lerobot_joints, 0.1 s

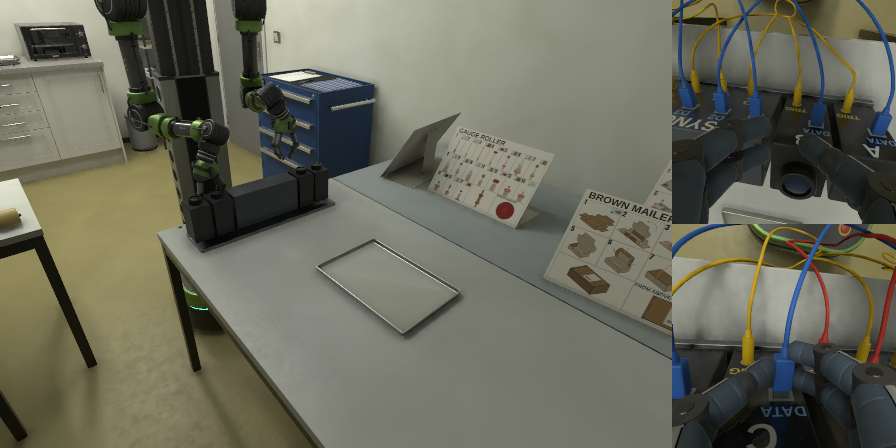R joints -26 -5 102 -34 -99 -84, 412 -109 824, 0 12 -99, -28 95 12, 8, tips 0 -14 145, 12 11 146, -12 11 147. L joints -13 -17 127 -35 -107 -80, 370 206 913, 19 -13 -97, -7 99 -14, 21, tips 0 20 145, 12 -18 146, -12 -18 146. Torso joints 689. Base. Camera 1684 -465 1479, -70 49 -51, 56 83 3
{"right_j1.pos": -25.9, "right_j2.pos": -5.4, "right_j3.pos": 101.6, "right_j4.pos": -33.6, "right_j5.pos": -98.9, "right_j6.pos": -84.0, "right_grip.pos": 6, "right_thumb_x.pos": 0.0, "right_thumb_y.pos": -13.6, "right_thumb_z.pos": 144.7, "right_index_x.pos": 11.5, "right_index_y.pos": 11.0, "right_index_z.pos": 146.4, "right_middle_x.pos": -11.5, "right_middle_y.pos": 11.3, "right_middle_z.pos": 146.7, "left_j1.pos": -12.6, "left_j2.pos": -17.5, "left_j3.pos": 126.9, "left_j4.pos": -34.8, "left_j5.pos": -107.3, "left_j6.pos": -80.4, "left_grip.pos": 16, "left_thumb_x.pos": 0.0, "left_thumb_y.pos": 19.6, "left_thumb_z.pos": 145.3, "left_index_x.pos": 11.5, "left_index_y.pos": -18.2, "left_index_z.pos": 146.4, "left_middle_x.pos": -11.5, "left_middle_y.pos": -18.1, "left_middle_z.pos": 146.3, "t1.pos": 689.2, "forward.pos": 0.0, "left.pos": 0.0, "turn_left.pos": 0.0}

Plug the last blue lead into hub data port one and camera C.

{"right_j1.pos": -25.5, "right_j2.pos": -4.3, "right_j3.pos": 100.5, "right_j4.pos": -33.6, "right_j5.pos": -98.6, "right_j6.pos": -84.1, "right_grip.pos": 0, "right_thumb_x.pos": 0.0, "right_thumb_y.pos": 2.0, "right_thumb_z.pos": 137.8, "right_index_x.pos": 11.5, "right_index_y.pos": -0.9, "right_index_z.pos": 141.5, "right_middle_x.pos": -11.5, "right_middle_y.pos": -2.6, "right_middle_z.pos": 140.8, "left_j1.pos": -12.5, "left_j2.pos": -17.4, "left_j3.pos": 126.8, "left_j4.pos": -34.8, "left_j5.pos": -107.3, "left_j6.pos": -80.5, "left_grip.pos": 17, "left_thumb_x.pos": 0.0, "left_thumb_y.pos": 20.4, "left_thumb_z.pos": 145.4, "left_index_x.pos": 11.5, "left_index_y.pos": -18.1, "left_index_z.pos": 146.4, "left_middle_x.pos": -11.5, "left_middle_y.pos": -18.8, "left_middle_z.pos": 146.2, "t1.pos": 689.2, "forward.pos": 0.1, "left.pos": 0.0, "turn_left.pos": 0.0}
